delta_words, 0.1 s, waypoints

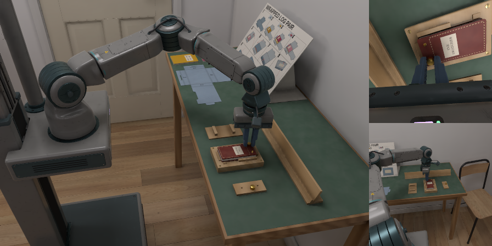R 206 664 765, 1 100 0, -100 1 3, 13. Base. Camera 715, 0 61 79, 100 0 0

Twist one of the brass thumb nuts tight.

R left 1 down 3 away 2 cw 40 close 13 B500500500
